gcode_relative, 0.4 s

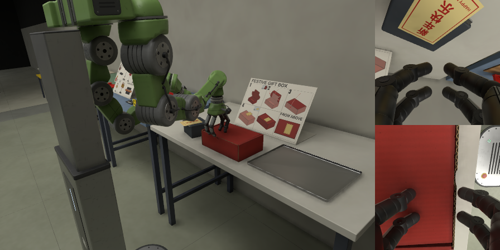R 523 6 98, -1 0 -100, -100 0 1, 54, tips 18 -35 147, 18 34 146, -18 35 146, -18 -33 146. L 560 265 170, 66 29 -69, -41 91 0, 14, tips 18 15 146, 18 -15 147, -18 -15 146, -18 15 147. Base. Camera -281 -884 598, 54 76 -36, 80 -60 -7

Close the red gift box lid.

T1 G91 G1 X0.1 Y0.1 Z3.6 A0.0 B0.0 C0.0 S51.3
T1 M100 (thumb) 0.0 3.5 -0.1
T1 M100 (index) 0.0 -3.2 0.5
T1 M100 (middle) 0.0 -3.2 0.5
T1 M100 (ring) 0.0 5.9 -0.1
T2 G91 G1 X1.4 Y0.1 Z-0.3 A0.0 B0.0 C0.0 S13.5
